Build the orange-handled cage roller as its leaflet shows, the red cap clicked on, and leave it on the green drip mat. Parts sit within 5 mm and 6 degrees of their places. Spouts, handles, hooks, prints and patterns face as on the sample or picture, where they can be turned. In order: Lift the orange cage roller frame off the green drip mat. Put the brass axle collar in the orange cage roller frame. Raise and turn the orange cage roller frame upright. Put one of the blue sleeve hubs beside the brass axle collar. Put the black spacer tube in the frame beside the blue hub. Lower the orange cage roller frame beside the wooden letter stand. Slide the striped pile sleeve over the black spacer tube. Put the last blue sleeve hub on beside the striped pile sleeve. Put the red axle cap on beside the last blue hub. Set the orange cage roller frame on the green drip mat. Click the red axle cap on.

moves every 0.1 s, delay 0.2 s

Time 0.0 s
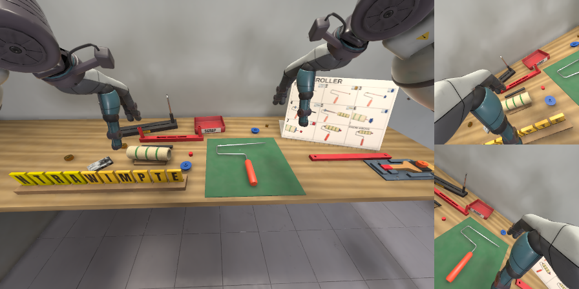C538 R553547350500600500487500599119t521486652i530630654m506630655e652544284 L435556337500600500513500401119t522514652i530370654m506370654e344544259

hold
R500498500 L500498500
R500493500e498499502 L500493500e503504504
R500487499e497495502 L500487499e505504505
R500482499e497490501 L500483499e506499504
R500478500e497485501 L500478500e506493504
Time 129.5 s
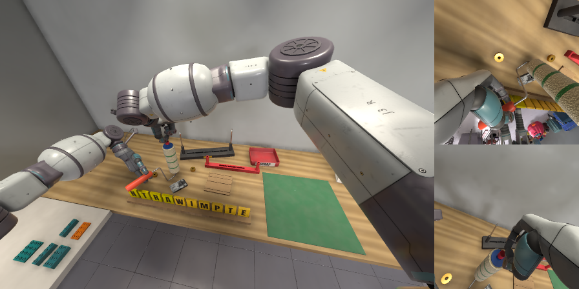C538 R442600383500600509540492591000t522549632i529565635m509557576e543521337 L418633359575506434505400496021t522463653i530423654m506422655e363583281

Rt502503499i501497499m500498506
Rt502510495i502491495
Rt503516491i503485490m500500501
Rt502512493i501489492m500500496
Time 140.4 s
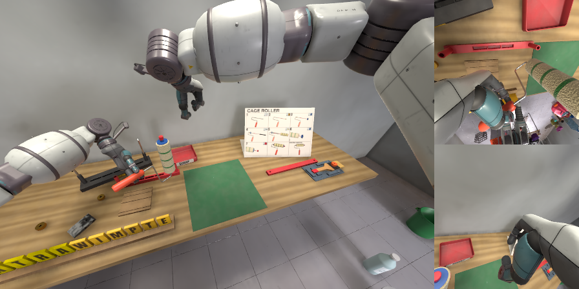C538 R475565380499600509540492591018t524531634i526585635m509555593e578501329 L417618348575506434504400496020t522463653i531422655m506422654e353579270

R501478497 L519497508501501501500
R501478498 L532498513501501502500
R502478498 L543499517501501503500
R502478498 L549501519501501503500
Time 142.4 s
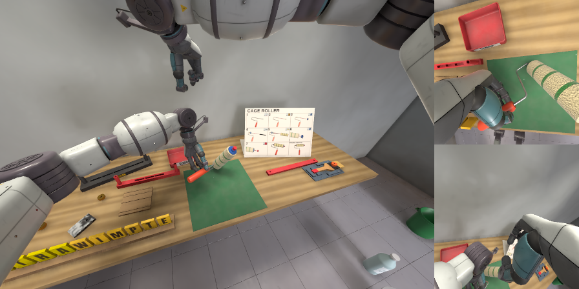C538 R475541378500600509540492591018t524531634i526585635m509555593e579490324 L485631364550563440553423463020t521463653i531422655m506422654e389574306

L513512486513501512500e505492505
L512513486513501513500
L512514486514501513500
L511515486514501512500
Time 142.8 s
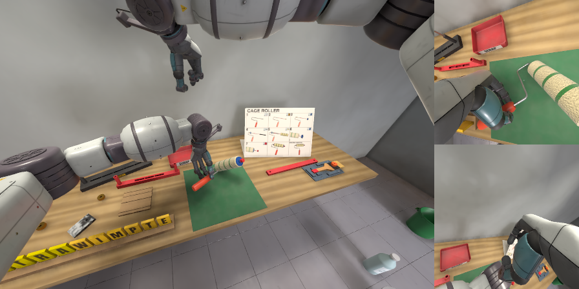C538 R475541378500600509540492591018t524531634i526585635m509555593e579490324 L490638359535582454565444449020t520463653i531423655m506422654e391571309

L511515487513501512500
L510514489513500512500
L509514489514500512500
L509515489514500512500t502470489m501513494e522500510
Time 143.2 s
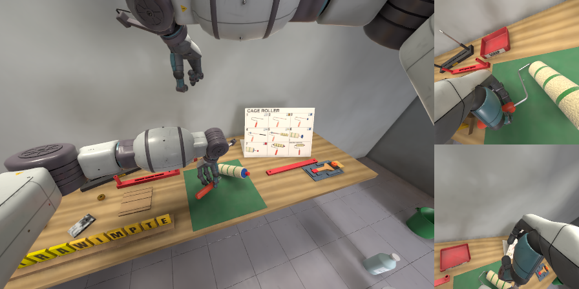C538 R475541378500600509540492591018t524531634i526585635m509555593e578490324 L494645354518594473573469439021t519464653i531424654m506422655e398571312

L510515490514500511500e527495513
L508514491513499511500e529488514
L507514492512499510500e529491512
L505511494510500508500e523498508
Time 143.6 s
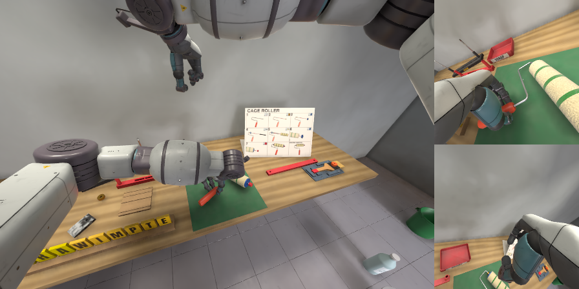C538 R475541378500600509540492591018t524531634i526585635m509555593e579490324 L497652351501600493577495436020t519464653i531425654m506422654e408569317

L503508496507500505500t503469489m501512495
L502503498504500502500
L500500499501500501500
hold
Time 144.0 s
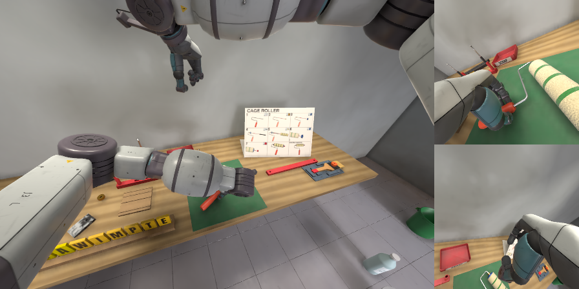C538 R475541378500600509540492591018t524531634i526585635m509555593e578490324 L498656350493600505577509437020t519464653i531425654m507422654e415569319

Lt504469489i498520492
hold
L500499500500501501500
hold
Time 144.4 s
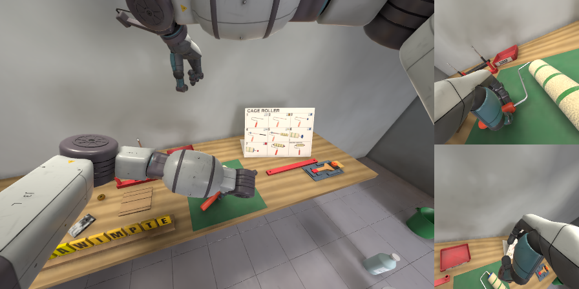C538 R475541378500600509540492591018t524531634i526585635m509555593e578490324 L498656350493600505577509437020t519464653i530424654m507423654e415570319

hold
Lt505468489
hold
R499499500 L499500500
hold
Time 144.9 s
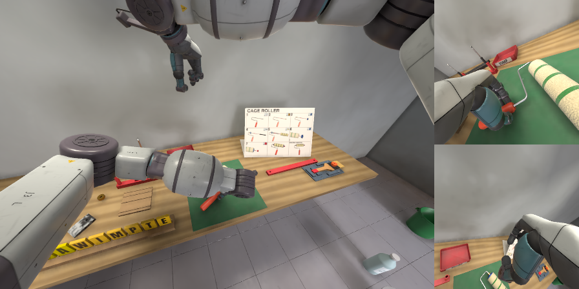C538 R475541378500600509540492591018t524531634i526585635m509555593e579490324 L498656350492600505576509436020t519464653i530424654m507423654e416569319

hold
Lt506468489
hold
L500500500t506471491i499518493m500510496
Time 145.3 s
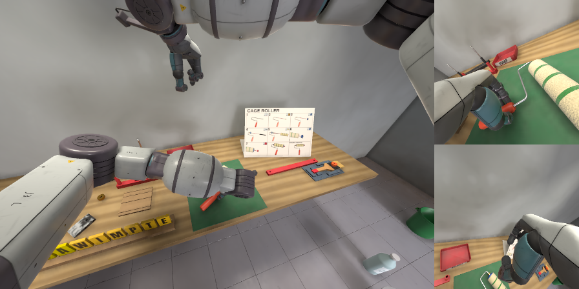C538 R475541378500600509540492591018t524531634i526585635m509555593e578490325 L498656350492600505576509436020t519464653i530424654m507423654e415569319

Lt502487497i499508497m500505498
Lt499500500i500499500m500499500
Lt500501500
hold
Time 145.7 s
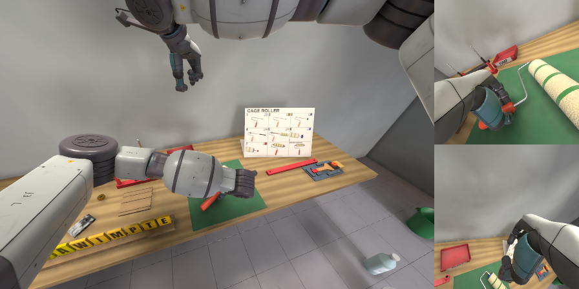C538 R475541378500600509540492591018t524531634i526585635m509555593e578490325 L498656350492600505576509436023t519466653i530423654m507421654e415569319

Li500499500m500499500
Lt500501500i500498500m500498500
Lt500505500i500494500m500494500
L500500500499499500500t501508500i500490500m499491500
Lt502509500i500489500m499491500
L500500500500500500500t502505500m499494500
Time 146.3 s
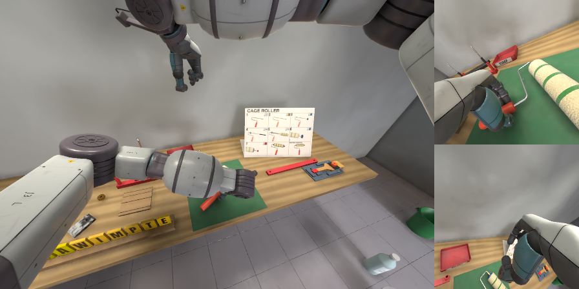C538 R475541378500600509540492591018t524531634i526585635m509555593e578490325 L498656350492600504577509436035t520471653i530416654m507415654e416569319

hold
hold
L500498500
L500496500t500499500
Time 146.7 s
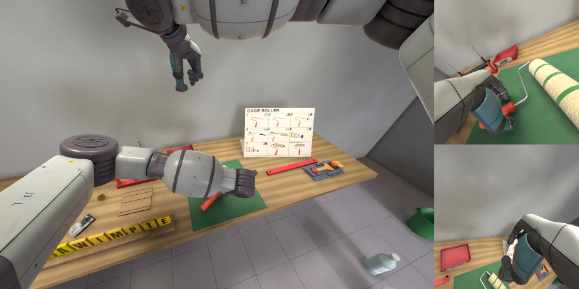C538 R475541378500600509540492591018t524531634i526585635m509555593e578490325 L498656350492600504577509436047t521476653i530409654m506409654e416570319

L500491500e501486503
L500484500e503473506
L501473500e501468506
L500465499500501500500e499467504
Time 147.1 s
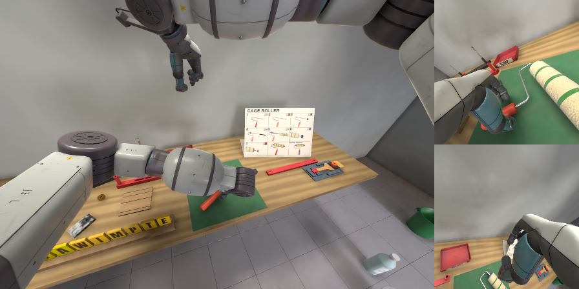C538 R475541378500600509540492591018t524531634i526585635m509555593e578490324 L498652350492600505577509436046t521475653i530409654m506409654e416564320

L500459500e500457504
L500457500e502453503
L500465500e504456502
L500476500e505468501
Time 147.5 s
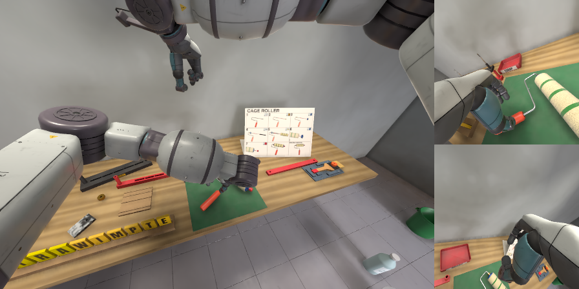C538 R475541378500600509540492591018t524531634i526585635m509555593e578490325 L498635350492600506576509436046t521475653i530409654m506409654e416546322

L500488500e502484500
L500495501
hold
hold
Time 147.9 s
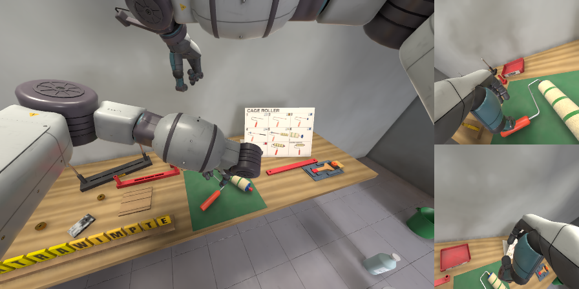C538 R475540378499600509540492591018t524531634i526585635m509555593e578490324 L498628350492600505576509436046t521475653i530409654m506409654e417537322

hold
hold
hold
hold
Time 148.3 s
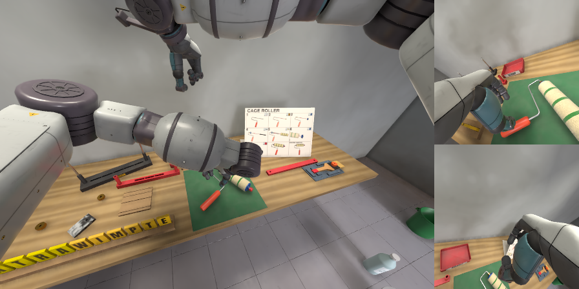C538 R475541378500600509540492591018t524531634i526585635m509555593e578490324 L498628350492600505576509436046t521475653i530409654m506409654e417537322

hold
hold
hold
hold
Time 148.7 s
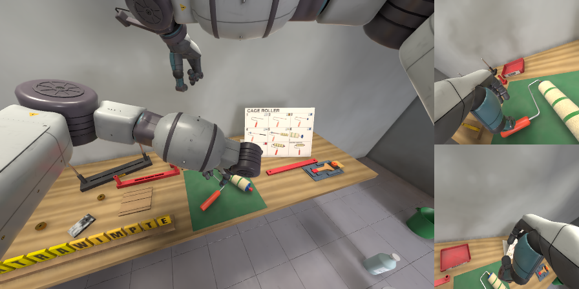C538 R475541378500600509540492591018t524531634i526585635m509555593e578490324 L498628350492600505576509436046t521475653i530409654m506409654e417537322

done
